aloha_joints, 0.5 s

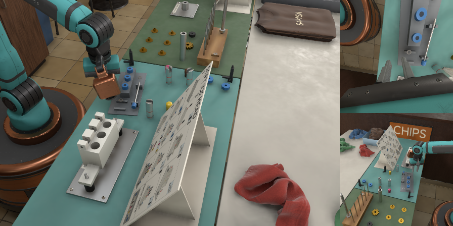R joints 7 -8 117 0 71 52, 556 -60 874, 0 0 -100, 85 52 0, 28. Camera 1051 -754 1572, -25 67 -70, 93 36 0
[0.120, -0.137, 2.041, -0.002, 1.233, 0.906, 0.26]

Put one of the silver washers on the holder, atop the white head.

[0.098, -0.100, 2.040, -0.002, 1.197, 0.928, 0.26]
